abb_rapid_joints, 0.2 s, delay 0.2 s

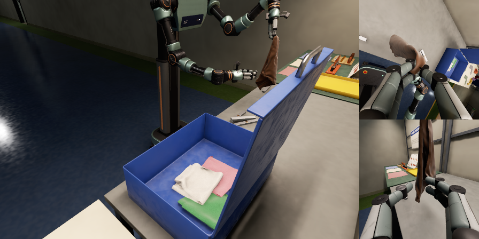R joints 16 -2 70 91 -60 -5, 620 -21 1021, 49 87 0, 87 -49 0, 25, tips 0 -21 145, 12 21 146, -12 21 147. L joints 55 -13 80 13 -111 137, 667 54 1220, 34 -39 -86, 42 -75 51, 0, tips 0 -10 140, 12 1 144, -12 4 143. Torso joints 824. Base. Camera 1109 -1222 1458, -56 63 -54, 74 67 0
T_ROB_R: MoveAbsJ [16.3,-1.6,69.8,90.7,-60.1,-4.7], vmax, fine, tool0;
T_ROB_R: g_MoveTo 25.1;
T_ROB_R: Set_thumb [0.0,-21.5,145.0];
T_ROB_R: Set_index [11.5,20.5,146.2];
T_ROB_R: Set_middle [-11.5,20.8,146.6];
T_ROB_L: MoveAbsJ [54.9,-13.1,80.4,12.7,-111.0,137.5], vmax, fine, tool0;
T_ROB_L: g_MoveTo 0.0;
T_ROB_L: Set_thumb [0.0,-10.0,139.7];
T_ROB_L: Set_index [11.5,1.4,144.3];
T_ROB_L: Set_middle [-11.5,4.3,142.9];
Set_torso [823.6];
Set_base [0.0,0.0,0.0];

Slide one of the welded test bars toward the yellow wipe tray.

T_ROB_R: g_MoveTo 25.3;
T_ROB_R: Set_thumb [0.0,-21.8,145.1];
T_ROB_R: Set_index [11.5,20.6,146.0];
T_ROB_R: Set_middle [-11.5,21.1,147.2];
T_ROB_L: Set_thumb [0.0,-26.3,126.6];
T_ROB_L: Set_index [11.5,19.1,133.1];
T_ROB_L: Set_middle [-11.5,20.1,132.4];
Set_base [0.2,-0.1,0.0];
